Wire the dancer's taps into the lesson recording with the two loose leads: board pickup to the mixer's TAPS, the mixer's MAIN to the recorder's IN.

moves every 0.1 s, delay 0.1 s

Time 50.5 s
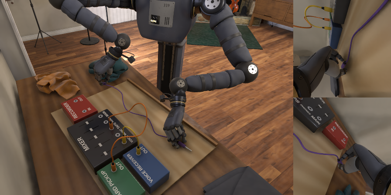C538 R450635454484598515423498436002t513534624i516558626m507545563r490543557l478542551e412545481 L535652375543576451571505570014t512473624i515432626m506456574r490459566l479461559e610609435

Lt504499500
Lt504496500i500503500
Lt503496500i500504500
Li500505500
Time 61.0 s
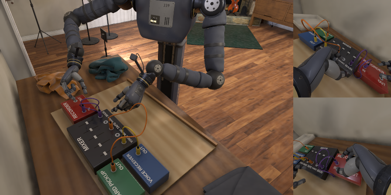C538 R430627424555562444427503431030t515516624i515578626m506544571r490541562l479539558e398587544 L472630409422563503502497600031t515485624i515421625m507456571r490458563l478461556e584628449

R507476522r500500502 L534488524r500501501l500500502
R506478519 L530490522r500501501
R505482516 L525491518
R504487511r500499501 L518493513r500500501
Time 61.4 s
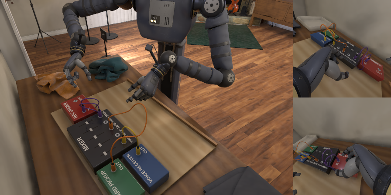C538 R433618432555562444427503431036t515512624i515582626m506544574r490541565l478539559e396578552 L485625417422563503502497600035t515488624i515418625m506457574r490459565l479461559e598628454

R502492507 L512496509r500500501
R501496503
R500499501 L501500501
hold
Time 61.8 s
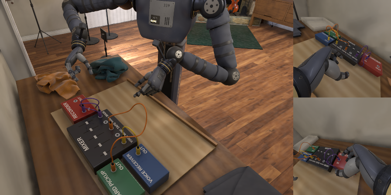C538 R434613436555562444427503431036t515512624i515582626m506543574r490540566l478539560e396573554 L492623422422563503502497600036t515488624i515418625m506456574r490460566l479461559e603627456

hold
hold
hold
hold
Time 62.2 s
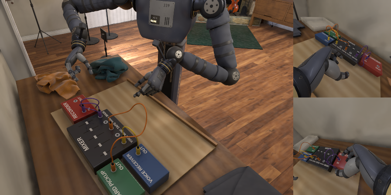C538 R434613436555562444428503431036t515512624i515582626m506543574r490540566l478539560e396573554 L492623422422563503502497600036t515488624i515418625m506456574r490460566l479461559e603627456

hold
hold
hold
hold
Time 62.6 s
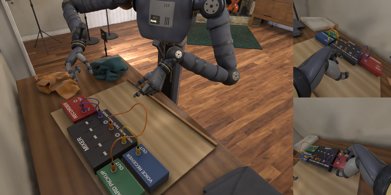C538 R434613436555562444428503431036t515512624i515582626m506543574r490540566l478539560e396573554 L492623422422563504502497600036t515488624i515418625m506456574r490460566l479461559e603627456

done
